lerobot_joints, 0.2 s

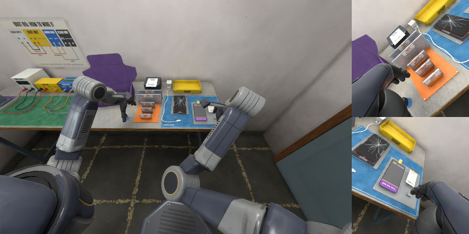R joints -57 59 56 111 -46 -97 -27, 489 -122 140, 0 0 -100, 100 0 0, 96, tips 15 -12 123, 21 106 124, 4 106 125, -13 107 122, -28 104 102. L joints 59 54 -50 108 44 -98 16, 492 311 133, 0 0 -100, -100 0 0, 96, tips 15 12 123, 21 -106 124, 4 -106 125, -13 -107 122, -28 -104 102. Torso joints 514. Base. Camera 106 14 555, 67 10 -74, 15 -99 0
{"right_j1.pos": -57.2, "right_j2.pos": 59.2, "right_j3.pos": 56.5, "right_j4.pos": 111.0, "right_j5.pos": -45.9, "right_j6.pos": -96.9, "right_j7.pos": -27.5, "right_grip.pos": 100, "right_thumb_x.pos": 14.9, "right_thumb_y.pos": -12.0, "right_thumb_z.pos": 123.1, "right_index_x.pos": 21.1, "right_index_y.pos": 105.6, "right_index_z.pos": 124.2, "right_middle_x.pos": 3.9, "right_middle_y.pos": 106.3, "right_middle_z.pos": 125.3, "right_ring_x.pos": -12.6, "right_ring_y.pos": 106.7, "right_ring_z.pos": 121.6, "right_little_x.pos": -28.2, "right_little_y.pos": 104.3, "right_little_z.pos": 102.2, "left_j1.pos": 59.2, "left_j2.pos": 54.4, "left_j3.pos": -49.8, "left_j4.pos": 107.7, "left_j5.pos": 44.3, "left_j6.pos": -97.5, "left_j7.pos": 16.3, "left_grip.pos": 100, "left_thumb_x.pos": 15.1, "left_thumb_y.pos": 12.0, "left_thumb_z.pos": 123.1, "left_index_x.pos": 21.1, "left_index_y.pos": -105.7, "left_index_z.pos": 124.2, "left_middle_x.pos": 4.0, "left_middle_y.pos": -106.2, "left_middle_z.pos": 125.3, "left_ring_x.pos": -12.5, "left_ring_y.pos": -106.9, "left_ring_z.pos": 121.5, "left_little_x.pos": -28.1, "left_little_y.pos": -104.4, "left_little_z.pos": 102.2, "t1.pos": 514.5, "forward.pos": 0.0, "left.pos": 0.0, "turn_left.pos": 0.0}

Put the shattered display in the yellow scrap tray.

{"right_j1.pos": -57.2, "right_j2.pos": 59.2, "right_j3.pos": 56.5, "right_j4.pos": 110.8, "right_j5.pos": -45.9, "right_j6.pos": -96.9, "right_j7.pos": -27.4, "right_grip.pos": 100, "right_thumb_x.pos": 14.9, "right_thumb_y.pos": -12.0, "right_thumb_z.pos": 123.1, "right_index_x.pos": 21.1, "right_index_y.pos": 105.6, "right_index_z.pos": 124.3, "right_middle_x.pos": 3.9, "right_middle_y.pos": 106.3, "right_middle_z.pos": 125.3, "right_ring_x.pos": -12.6, "right_ring_y.pos": 106.7, "right_ring_z.pos": 121.6, "right_little_x.pos": -28.2, "right_little_y.pos": 104.3, "right_little_z.pos": 102.2, "left_j1.pos": 59.1, "left_j2.pos": 54.4, "left_j3.pos": -49.8, "left_j4.pos": 107.5, "left_j5.pos": 44.3, "left_j6.pos": -97.5, "left_j7.pos": 16.3, "left_grip.pos": 100, "left_thumb_x.pos": 15.1, "left_thumb_y.pos": 12.0, "left_thumb_z.pos": 123.1, "left_index_x.pos": 21.1, "left_index_y.pos": -105.7, "left_index_z.pos": 124.2, "left_middle_x.pos": 4.0, "left_middle_y.pos": -106.2, "left_middle_z.pos": 125.3, "left_ring_x.pos": -12.5, "left_ring_y.pos": -106.9, "left_ring_z.pos": 121.5, "left_little_x.pos": -28.1, "left_little_y.pos": -104.4, "left_little_z.pos": 102.2, "t1.pos": 514.4, "forward.pos": 35.1, "left.pos": -5.3, "turn_left.pos": 0.9}
